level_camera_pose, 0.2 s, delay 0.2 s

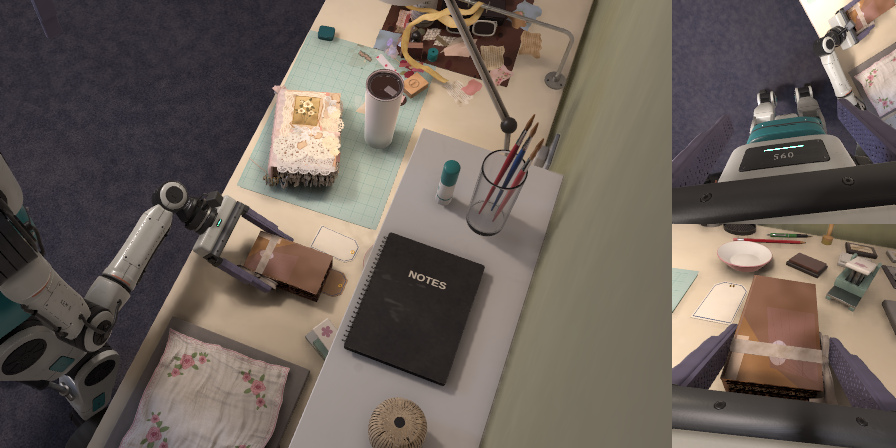R -84 1588 741, 81 50 -31, -36 0 -93, 107. L -446 982 892, 0 100 0, 69 0 -73, 128. Camera 1621, 2 88 47, 100 -3 0
R479897435581550469464500407107 L388745473500600500569500427128

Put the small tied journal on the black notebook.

R479894435581550469464500407097 L389746473
